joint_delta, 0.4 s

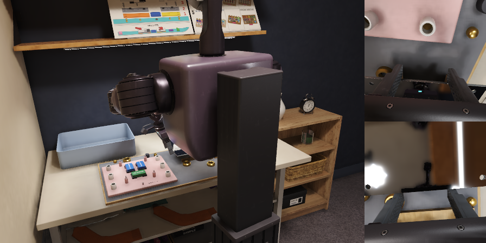R joints 87 47 -114 83 -54 11 45, 531 -245 850, 3 25 -97, 99 -13 0, 69. L joints 75 -3 -92 44 -69 1 38, 555 -76 851, -3 -24 -97, 99 -13 0, 71. Torso joints 770. Base. Camera -625 459 1459, 83 -44 -34, -48 -88 -4

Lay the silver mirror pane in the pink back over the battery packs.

R502436523549497461603500 L503663517689491488520499 B500500500
